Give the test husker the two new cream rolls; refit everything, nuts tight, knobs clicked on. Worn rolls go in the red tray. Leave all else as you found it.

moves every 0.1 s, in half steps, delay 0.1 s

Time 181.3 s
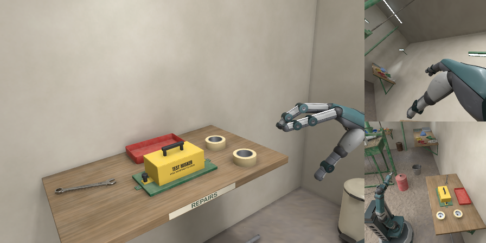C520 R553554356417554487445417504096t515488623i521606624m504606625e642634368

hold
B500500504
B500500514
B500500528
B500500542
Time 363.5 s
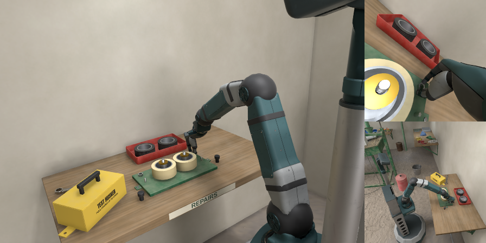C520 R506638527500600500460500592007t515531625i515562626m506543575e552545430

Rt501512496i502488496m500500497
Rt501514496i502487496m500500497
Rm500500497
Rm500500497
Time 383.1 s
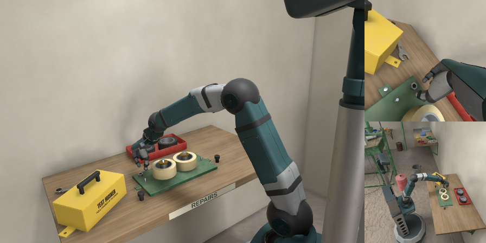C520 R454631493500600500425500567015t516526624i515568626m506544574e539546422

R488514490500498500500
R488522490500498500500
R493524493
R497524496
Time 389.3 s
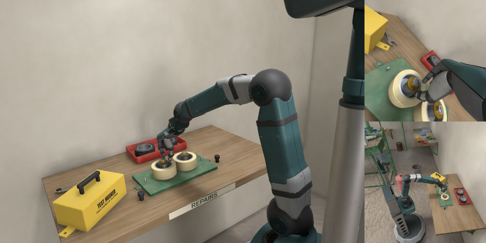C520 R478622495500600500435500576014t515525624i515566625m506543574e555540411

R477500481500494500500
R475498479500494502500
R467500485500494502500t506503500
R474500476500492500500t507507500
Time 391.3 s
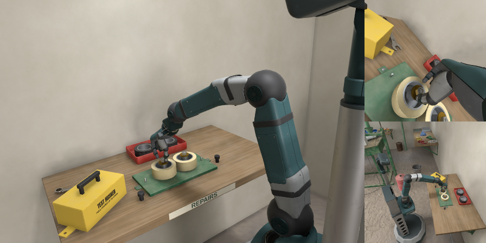C520 R473622492500600500431500573023t510518625i515568625m506543574e552540413

R493500465500496502500t506511499
R525498462t502506499
R546500471500502500500t499501500
R540500496498506500500t498498500
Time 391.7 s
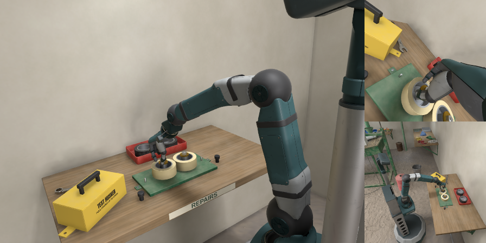C520 R474622486500600501430499571013t517527624i515568625m506543574e554539410

R523500517498508500500
R526502523500508498500
R537502521500508498500i498497499
R532502528500508498500i499491499
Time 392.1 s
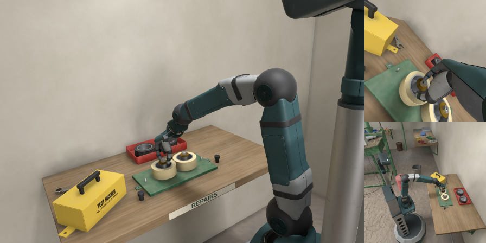C520 R479622488500600500433500574020t516525624i515577626m506543574e557539408

R513500536500508500500i500488499
R502500530
Ri500499500
Ri500502500
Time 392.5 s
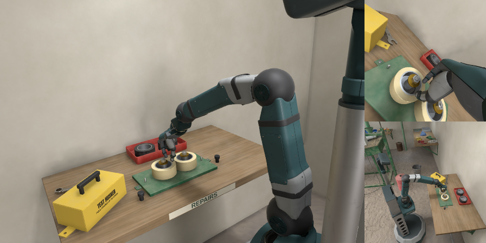C520 R482623494500600500436500577015t516525624i515566625m506543574e556539410

hold
R496500503
R473500512500498500500
R454502517500494500500
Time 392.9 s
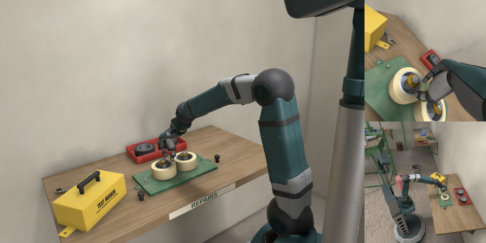C520 R481622494500600500436500577016t516525624i515568625m506543574e556539410

R460502502500494500500
R477500481500494500500
R474498477500492500500
R465500483500492500500t506503500
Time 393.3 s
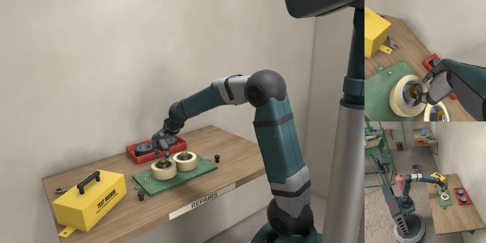C520 R474623493500600500433500574019t510521624i515568625m506543574e552540413

R474500476500494500500t507507500
R495498464500496502500t505511499
R527498462t502506500
R546500471500502500500t499501500
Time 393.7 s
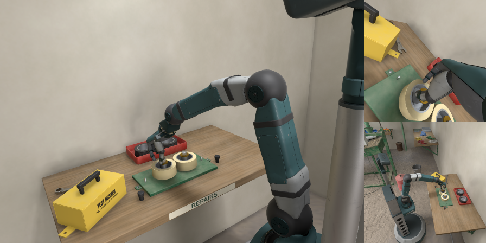C520 R471623487500600500429500571014t517526624i515568625m506543574e552540412

R538500496500506500500t498498500
R523500517498508500500
R526502523498508498500
R538502523500508498500
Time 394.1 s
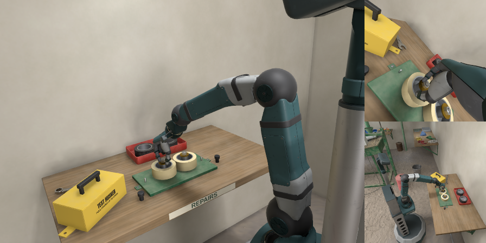C520 R477622486500600500432500573017t515526624i517571626m506543574e557539407

R535502531500508500500i499492499
R512500539500508500500i500488499
R475502536500500500500i500493499
R451502525500494500500i500499500
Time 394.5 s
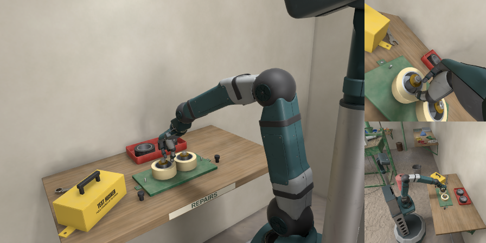C520 R481623493500600500436500577015t515525624i515567625m506543574e556539409

R454500505500492500500i500501500
R468500489500494500500i500502500
R475500483500494502500t506506500
R477500479500494502500t510509500
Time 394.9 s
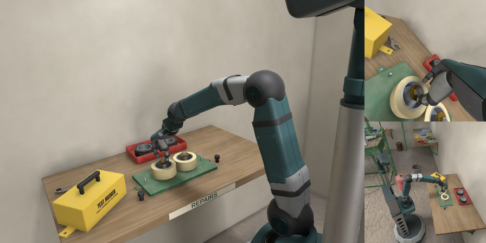C520 R473623493500600500432500573023t507517624i515568625m506543574e551541414

R488500473t510512499
R508500469500498500500t506512498
R530498469500500500500t501504499
R543498475500504500500t498498500
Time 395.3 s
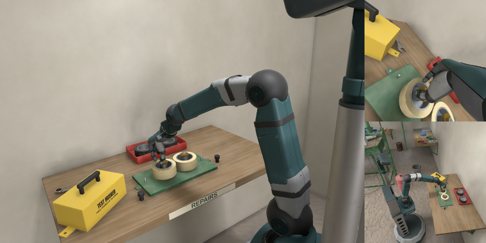C520 R472623487500600500430500571012t518529624i515568625m506543574e553540411

R540500494500506500500
R528500512500506500500t498497501
R528502522500508498500
R532502528498508498500i499491499
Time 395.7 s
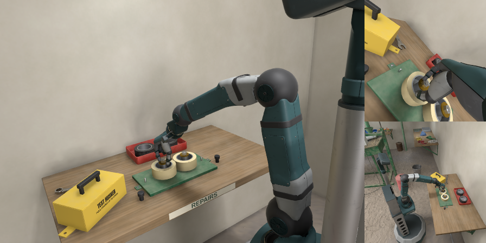C520 R478623487499600501432499574020t516526624i516577626m506543574e557539407

R519502530i499486499
R497500533500504500500i500487499
R472502532500500500500i500493499
R459502524500496500500i500501500
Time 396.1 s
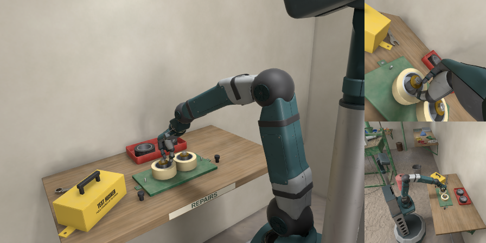C520 R480623493500600500435500576014t516525625i515565625m506543574e556539410

R460502506500494500500i500504500
R472500490500494500500
R475500483500494502500t504507499
R477498481500494502500t506509499
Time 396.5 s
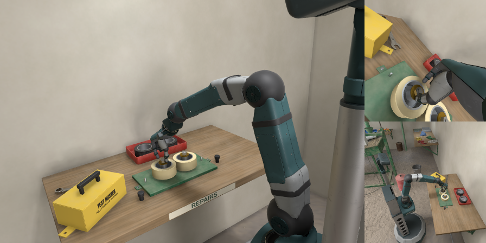C520 R473623493501600499432501573023t510517625i515568625m506543574e551541414

R488498475t507512499
R506500469500498502500t506513498
R530500467t501503499
R543498475500502500500t499498500
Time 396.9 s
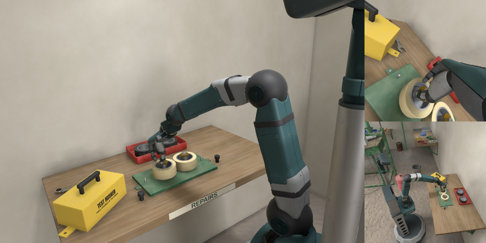C520 R472623487500600500430500571012t517529624i515568625m506543574e553540411

R538500496500506500500
R528500512500506500500
R530502522498508498500t499499501
R532502528498508498500i497495499
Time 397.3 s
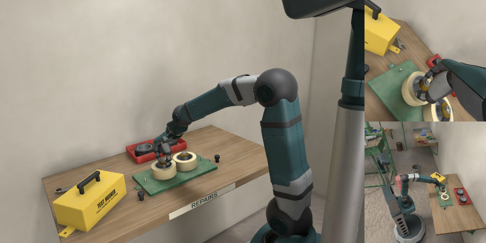C520 R478623486500600501432499573017t516526624i518573626m506543574e557539407

R524502537500508500500i496490498
R512500539500506500500i498485498
R500500526i500491499
R498502512i500499500
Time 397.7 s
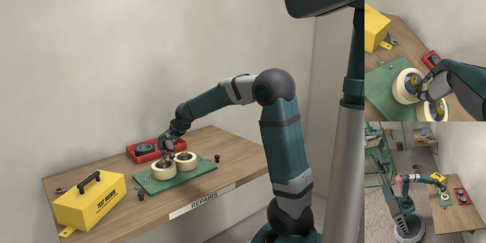C520 R481623493500600500435500576014t515525625i515566625m506543574e556539409

Ri500503501
R500500500
R496500501
R479498509500498500500
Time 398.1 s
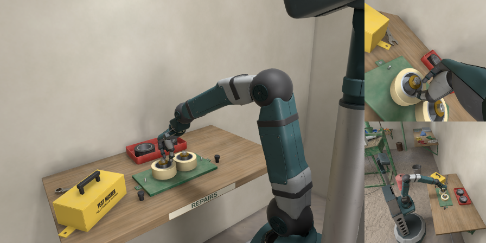C520 R480623493500600500435500576015t515526625i515568626m506543574e555539411

R462498516500496500500
R460502504500494500500
R470500488500494500500
R475500481500494500500t505505499
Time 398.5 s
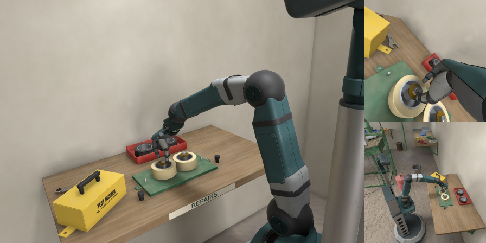C520 R474623494500600500433500574020t509520625i515568626m506543574e552541414

R477502479500494500500t509507499
R488500471500496502500t513511499
R505498467500498502500t511514499
R530500469500500500500t503506500
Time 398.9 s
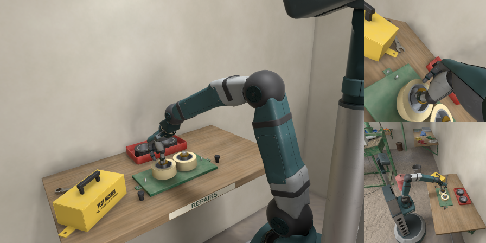C520 R471623489500600500430500571015t517525624i515568626m506543574e552540412

R543500477500504500500t498499501
R538500494500506500500
R530500512500506500500t497497500
R530502522500508498500i499494499
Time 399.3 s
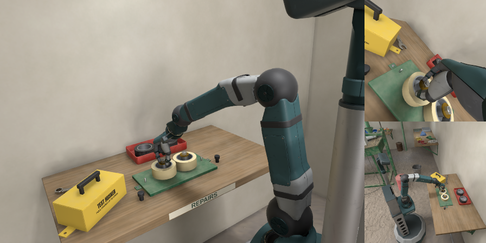C520 R477623486499600501432499573017t516527625i516575627m506543574e557539407

R530502524498508498500i499490498
R519502532i499485498
R499502535500504500500i500485497
R474500532500500500500
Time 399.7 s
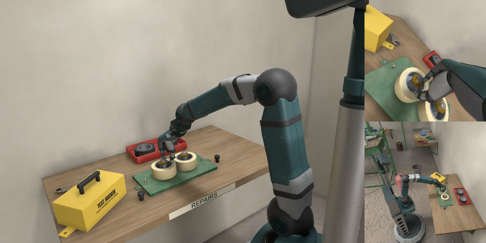C520 R481623491500600500435500576015t515525624i515568625m506543574e557539409

R459500524500496500500i500501500
R460500506500494500500i500505501
R472500490500494500500
R475500483500494500500t505505500
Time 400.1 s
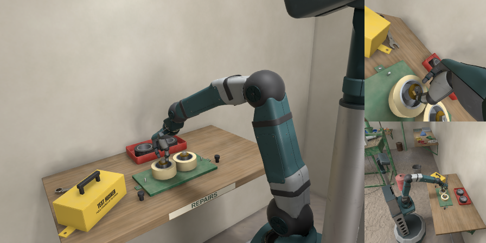C520 R474623494500600500433500574020t509520624i515567625m506543574e552541414

R477500479500494502500t509507500
R488500471500496502500t513511500
R503498467t512514499
R530500469t503506499
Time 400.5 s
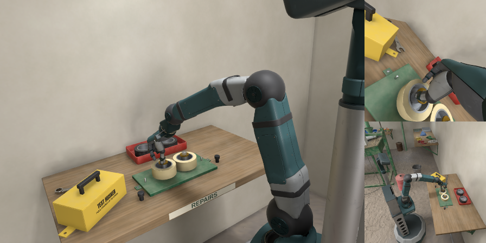C520 R471623489500600500430500571015t517525625i515568625m506543574e552540412

R543498477500504500500t498499500
R540500496500506500500
R530500512500506500500t497497500
R529502520500506498500
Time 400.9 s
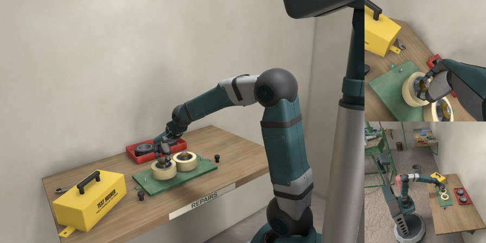C520 R477623486500600501432499573017t517527624i517575626m506543574e557539407

R530502524498508498500i499490499
R519502532498508498500i498485499
R505500536500506500500i500484498
R495502523i500490498
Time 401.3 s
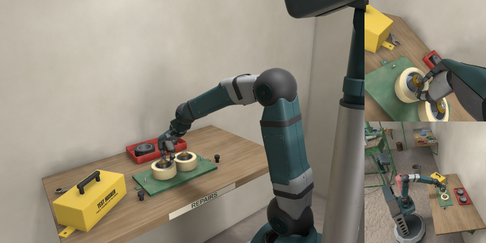C520 R481623491500600500435500576015t515526624i515568626m506543574e557539409

R497500510i500501500
Ri500505501
hold
hold
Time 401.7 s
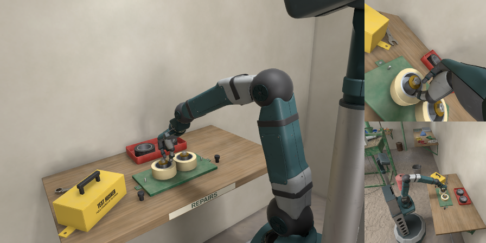C520 R480623493500600500436500577014t515526624i515566625m506543574e555539410

R502494500
R500488500
R500484500
R500484500
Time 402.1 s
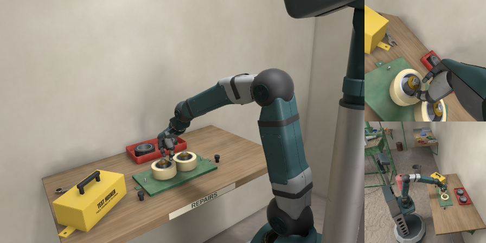C520 R480621493500600500436500577015t515526624i515567625m506543574e556539410

R500490500
R500496500
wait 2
Rt500499501i500503501m500500501
Rt500491502i500512502m499501512
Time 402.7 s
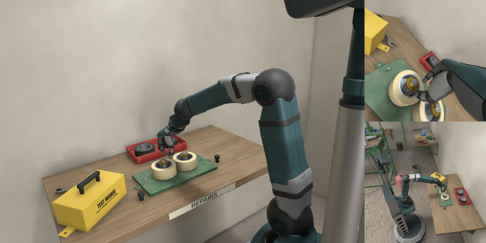C520 R480619493500600500436500577015t515526624i515567625m506543574e556539409

Rt500478502i501524502m498513534
Rt500469499i505528499m499542546
Rt500472497i505523497m500554536
Ri507514497m502547515
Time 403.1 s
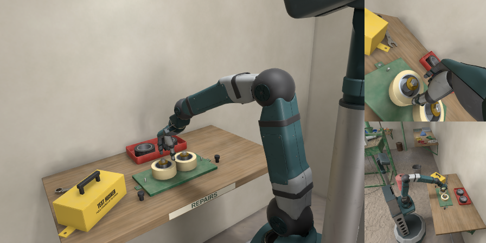C520 R480619493500600500436500577055t515505627i517592628m504558611e556539409

Rm502526502
hold
hold
hold
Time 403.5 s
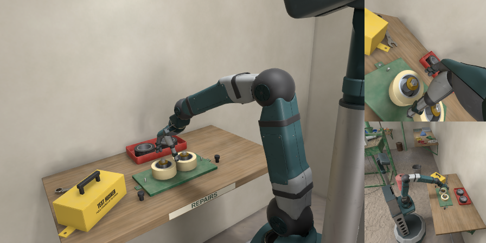C520 R480619493500600500436500577096t515488623i524606624m506605626e556539409

R482494488500494500500t500510501i500492501m500494499
R462488473500490500500t500517501i500484501m500488499
R439484458500486500500t500515501i500486501m500488500
R423478447498482500500t500513500i500488500m500487500
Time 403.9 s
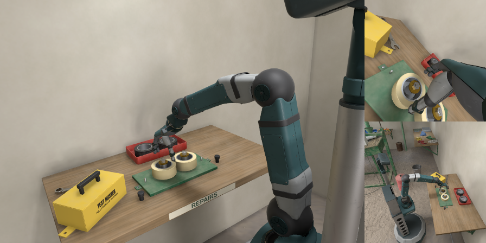C520 R477618491500600500433500574085t515497624i524597625m507600625e556539409

R412476440498480500500t500513500i500488500m500487500
R408474437498480502500t500513500i500489500m500488500
R406476435498480502500t500505500i500494500m500488500
R406476435498480502500t500503500i500495500m500495500
